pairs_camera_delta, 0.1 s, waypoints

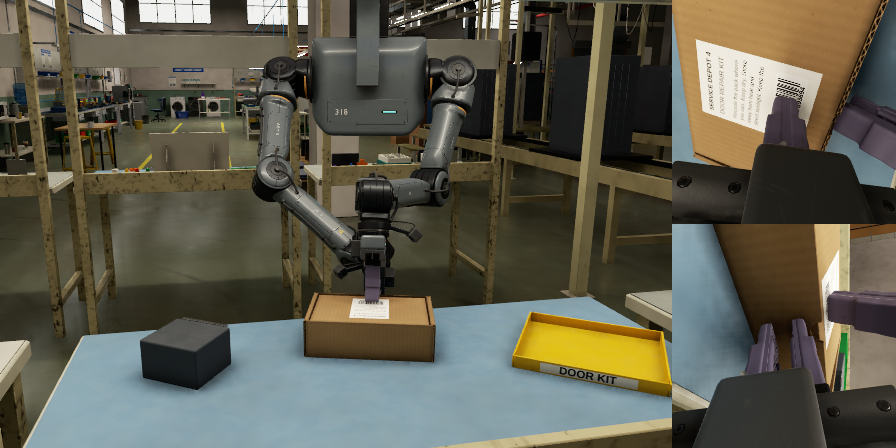R 80 176 1289, -10 55 -83, -4 -84 -55, 16. L 75 149 1221, -4 99 -10, 10 10 99, 0. Base. Camera 513, 0 -97 -23

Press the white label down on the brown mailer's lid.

R: position x=+0 y=+0 z=+0 rotation rx=+0.1 ry=+0.3 rz=+0.1 grip=+1 | L: position x=+0 y=+2 z=+4 rotation rx=+0.1 ry=-0.1 rz=+0.0 | base forward=+0 left=+0 turn_left=+0.0
